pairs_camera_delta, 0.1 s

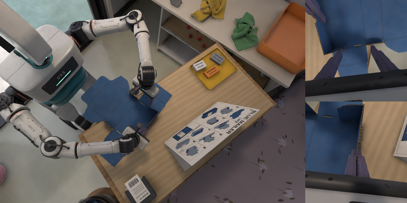R -44 163 1070, 27 -11 96, 79 60 -15, 3. L -50 -17 1051, -11 39 91, -78 -61 16, 86. Base. Camera 1113, 5 -30 -95

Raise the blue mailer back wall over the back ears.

R: position x=-1 y=+1 z=+4 rotation rx=-0.1 ry=-0.1 rz=-0.3 grip=-3 | L: position x=-35 y=-32 z=+13 rotation rx=+0.2 ry=-0.3 rz=+1.3 | base forward=+0 left=+0 turn_left=+0.0
